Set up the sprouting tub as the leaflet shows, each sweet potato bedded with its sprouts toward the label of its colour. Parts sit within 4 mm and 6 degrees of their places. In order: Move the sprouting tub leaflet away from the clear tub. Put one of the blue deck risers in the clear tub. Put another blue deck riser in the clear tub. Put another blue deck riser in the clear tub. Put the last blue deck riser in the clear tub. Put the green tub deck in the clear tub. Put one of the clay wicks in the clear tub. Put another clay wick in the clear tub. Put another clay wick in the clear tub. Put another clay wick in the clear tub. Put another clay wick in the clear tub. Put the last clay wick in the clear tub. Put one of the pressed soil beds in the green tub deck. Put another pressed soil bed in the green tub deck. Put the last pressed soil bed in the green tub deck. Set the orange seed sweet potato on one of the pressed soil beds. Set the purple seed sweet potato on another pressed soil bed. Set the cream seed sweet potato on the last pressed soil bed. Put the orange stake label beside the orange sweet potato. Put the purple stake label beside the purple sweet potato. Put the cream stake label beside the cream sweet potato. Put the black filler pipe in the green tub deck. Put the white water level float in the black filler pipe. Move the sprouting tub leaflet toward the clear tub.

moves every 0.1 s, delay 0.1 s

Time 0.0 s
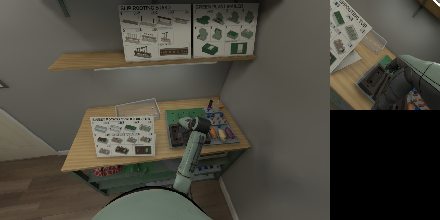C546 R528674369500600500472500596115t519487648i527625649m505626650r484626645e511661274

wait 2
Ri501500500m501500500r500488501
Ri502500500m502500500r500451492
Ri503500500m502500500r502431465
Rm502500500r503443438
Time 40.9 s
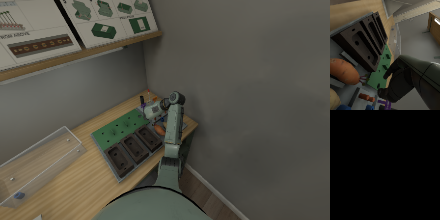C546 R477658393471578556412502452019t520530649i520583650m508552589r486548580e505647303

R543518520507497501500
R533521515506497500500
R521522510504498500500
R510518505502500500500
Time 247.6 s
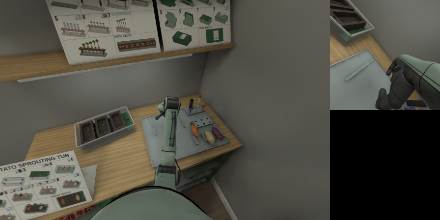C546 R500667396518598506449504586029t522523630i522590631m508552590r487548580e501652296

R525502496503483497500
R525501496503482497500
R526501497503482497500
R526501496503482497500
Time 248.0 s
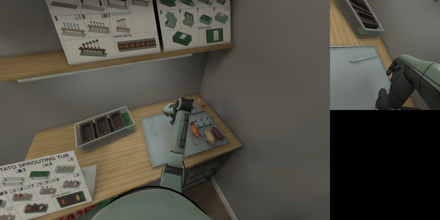C546 R512667395520597517428503569029t522523630i522590631m508552590r487548580e508652295

R526502496504483497500
R526502496504483498500
R526502496504482498500
R527502496504482498500
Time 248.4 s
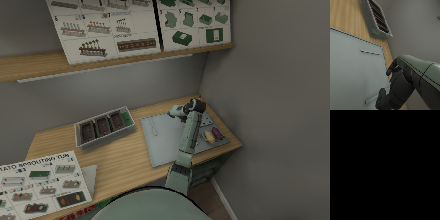C546 R524668393518594528412503547029t522523630i522590631m508552590r487548580e515651295

R527503496504482499500
R527503497504482499500
R527505496504483499500
R527506496505483500500
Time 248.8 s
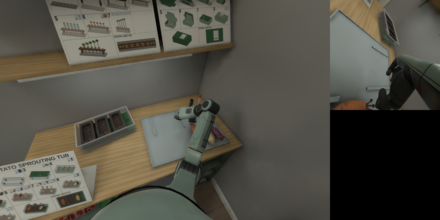C546 R535669392510592539402502520029t522523630i522590631m508552590r487548580e524647297

R527507496505482500500
R527510496504482500500
R526514496504483500500
R523519497503485500500
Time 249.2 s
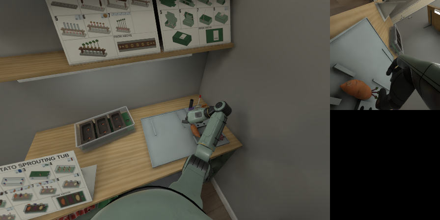C546 R547674391497588547400501493029t522523630i522590631m508552590r487548580e533641300

R518523497502488500500
R512522497502493500500
R505516499501497500500
R500510500
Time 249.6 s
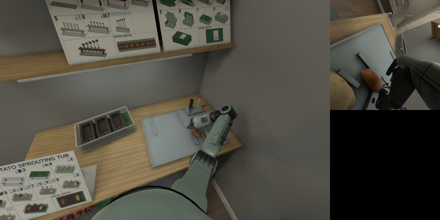C546 R553683390489586549403500477029t522523630i522590631m508552590r487548580e539635303

R499505500
R500502500
hold
R500500500
hold
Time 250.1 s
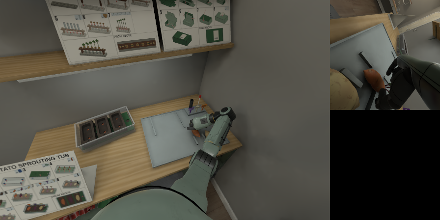C546 R554685390489587549403501477029t522523630i522590631m508552590r487548580e540635303

hold
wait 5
R500508499
R501516499
R501517499
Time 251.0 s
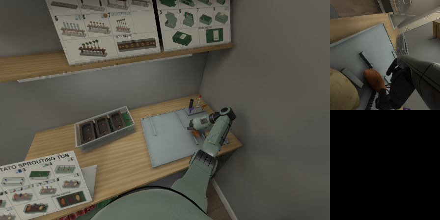C546 R553686390489587549403501477029t522523630i522590631m508552590r487548580e540635303

R500513500
R500507499
hold
R500500500
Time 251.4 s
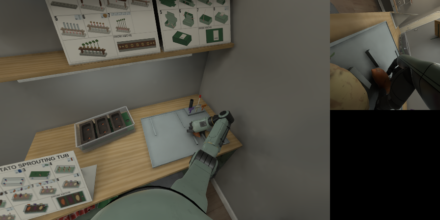C546 R554692389489587549403501477029t522523630i522590631m508552590r487548580e540635303

Rt500501499i500499499
Rt501504499i501495499
hold
Ri500495500
Rt500503500i500501500
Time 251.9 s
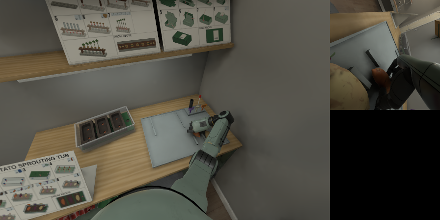C546 R554692390489587549403501477025t522526629i522587630m508552590r487548580e540635303

Rt499500500i500499500
Rt500504498i501494498m500500498r500500499
Rt501509497i502489496m500499496r500500496
Rt501513496i502487495
R500499500m500500496r500500496
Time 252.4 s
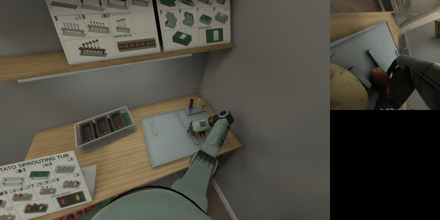C546 R554692390489587549403501477022t522527629i522585630m508552588r487549578e540635303

R500497500t501510497i502490497m500500496r500500497
R500492500t501506498i501494498m500500496r500500497
R499486500m500500496r500501497
R499480500t500506498m500500496r500501497
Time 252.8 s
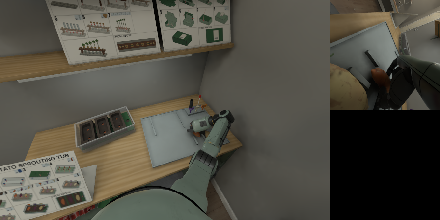C546 R554691390489587549403501477022t523527629i523585630m508552583r487549573e540635303

R496475500t500507498i501493498m500500496r500501497
R486474501500501500500t500508498i501492498m500501497r500501497
R474477503501502500500t500510497i501490497m500501498
R465482503502501500500t500511496m500502498r500501498
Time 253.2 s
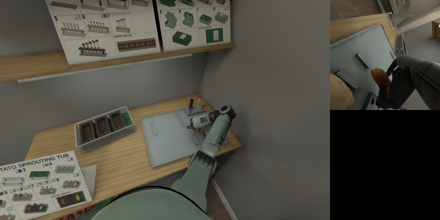C546 R551681390490587549402501478022t523527629i522585630m508552578r487550569e538637302

R461487501502501501500t501512496i502488496r500501499
R460490500t501514495i502487495
R461492500501500501500
R461493499i503486495
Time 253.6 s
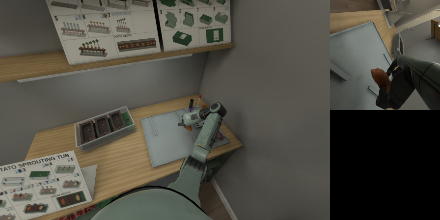C546 R535674390491585551402501480023t523527629i522585631m508554576r487551568e529644299

R460494498
R460494497
R460494497500499500500
R460494497
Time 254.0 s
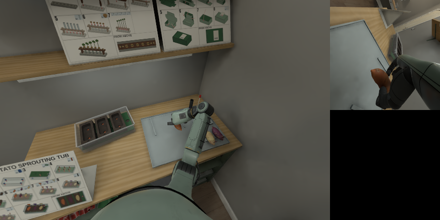C546 R517671390491585552402502480023t523527629i523585631m508554576r487551568e520649296

R460495497500499501500
R460495497500498501500
R460495497
R460495497
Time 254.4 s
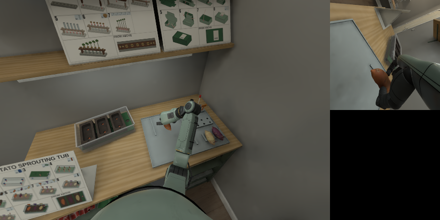C546 R499669388490585551402502478023t523527629i524585631m508554576r487551568e512652294

R460495496500499501500
R460494496
R460495496500499500500
R460496497500498500500
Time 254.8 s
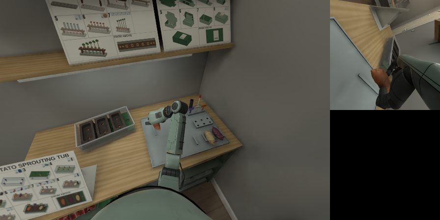C546 R481667387489585551403501478023t523527629i524585631m508554576r487551568e504654293

R460495497
R460495496500499501500
R461495496
R461495497500499501500
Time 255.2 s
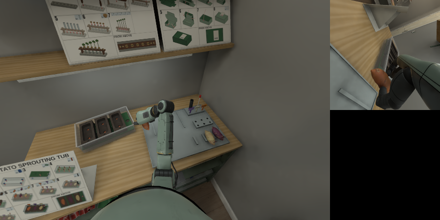C546 R463665385489585551403502476023t523527629i524585631m508554576r487551568e497654292

R460495496
R460495496500499500500
R460495496500498500500
R461495496
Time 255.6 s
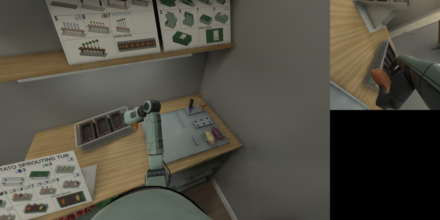C546 R445663383488585551403502475023t523527629i524585631m508554576r487551568e490654293

R460495497499499501500
R460495497
R460496496500499500500
R461496496500499500500
